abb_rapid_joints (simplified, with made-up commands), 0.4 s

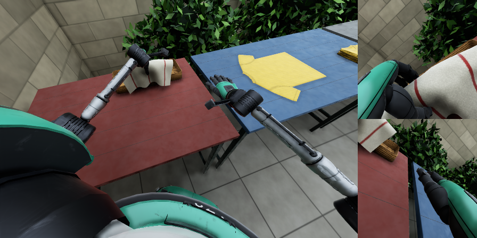R joints 48 26 -60 101 14 -52 42, 558 33 88, 32 16 -93, 83 43 36, 29, tips 56 104 74, 27 143 97, 4 154 102, -18 145 97, -39 122 86. L joints 32 40 -16 94 -2 -73 54, 616 430 137, 28 24 -93, -72 -59 -36, 53, tips 18 -10 124, 21 -78 126, 4 -77 126, -13 -76 122, -27 -72 109. Torso joints 269. Base. Camera 114 29 513, 53 24 -81, 36 -93 -4
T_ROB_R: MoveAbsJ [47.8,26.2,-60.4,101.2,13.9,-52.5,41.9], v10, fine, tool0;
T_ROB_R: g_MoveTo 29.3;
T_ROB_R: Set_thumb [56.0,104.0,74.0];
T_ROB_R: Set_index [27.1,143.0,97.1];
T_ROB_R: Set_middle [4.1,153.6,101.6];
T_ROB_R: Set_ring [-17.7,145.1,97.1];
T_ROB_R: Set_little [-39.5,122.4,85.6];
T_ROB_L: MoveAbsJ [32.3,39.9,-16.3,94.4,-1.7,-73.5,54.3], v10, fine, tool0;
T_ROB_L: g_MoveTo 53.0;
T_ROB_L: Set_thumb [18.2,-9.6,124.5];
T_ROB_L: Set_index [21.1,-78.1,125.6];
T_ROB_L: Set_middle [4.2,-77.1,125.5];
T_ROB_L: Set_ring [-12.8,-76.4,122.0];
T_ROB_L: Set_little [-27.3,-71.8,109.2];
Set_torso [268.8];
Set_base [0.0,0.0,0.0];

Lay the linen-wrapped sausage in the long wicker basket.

T_ROB_R: MoveAbsJ [47.8,26.3,-60.4,101.2,13.9,-52.5,41.9], v10, fine, tool0;
T_ROB_R: g_MoveTo 29.1;
T_ROB_R: Set_thumb [55.6,103.9,74.3];
T_ROB_R: Set_index [27.1,143.3,96.6];
T_ROB_R: Set_ring [-17.5,144.7,97.9];
T_ROB_R: Set_little [-39.5,122.3,85.9];
T_ROB_L: MoveAbsJ [46.8,35.6,-19.0,67.2,-2.9,-55.5,49.0], v300, fine, tool0;
T_ROB_L: g_MoveTo 38.0;
T_ROB_L: Set_thumb [17.9,-45.5,116.4];
T_ROB_L: Set_index [20.9,-58.1,121.5];
T_ROB_L: Set_middle [4.2,-65.0,122.4];
T_ROB_L: Set_ring [-12.5,-72.4,121.6];
T_ROB_L: Set_little [-27.3,-70.4,109.1];
Set_base [0.1,-0.1,0.0];
